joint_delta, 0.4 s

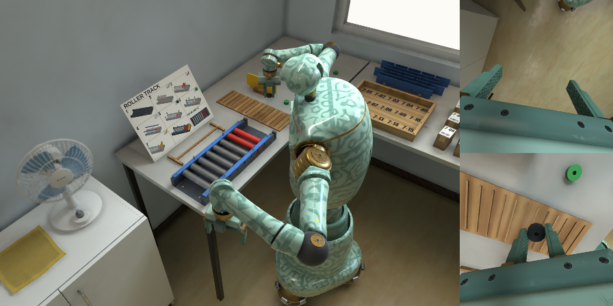R joints 105 113 -93 135 -127 111 73, 281 -463 902, -1 -1 -100, -100 -4 1, 28. L joints 127 95 -100 123 -130 128 -121, 362 443 967, 1 -1 -100, -97 25 -1, 110. Torso joints 235. Base. Camera 196 1128 1998, 14 -71 -69, -99 -14 -5

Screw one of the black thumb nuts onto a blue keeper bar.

R476266515496516476445472 L500500500500500499500500 B500500500
